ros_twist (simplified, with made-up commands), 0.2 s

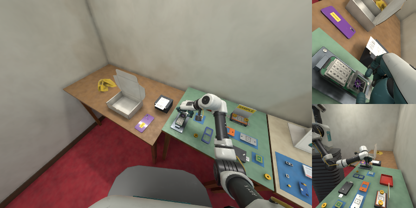R 515 -142 51, 12 -6 -99, 45 89 0, 21, tips 17 21 107, 17 71 108, 6 44 66, -10 42 59, -22 41 54. Base. Camera 80 4 629, 66 7 -75, 10 -100 0

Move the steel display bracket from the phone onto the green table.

twist: {linear: {x: -0.001, y: -0.001, z: 0.015}, angular: {x: 0.00, y: 0.00, z: 0.00}}
gripper: {position: 0.006}
thumb: {thumb_x: 0.000, thumb_y: 0.005, thumb_z: -0.005}
index: {index_x: 0.003, index_y: -0.006, index_z: -0.003}
middle: {middle_x: 0.000, middle_y: 0.000, middle_z: 0.000}
ring: {ring_x: 0.000, ring_y: 0.000, ring_z: 0.000}
little: {little_x: 0.000, little_y: 0.000, little_z: 0.000}
cmd_vel: {linear: {x: 0.000, y: 0.000}, angular: {z: 0.00}}
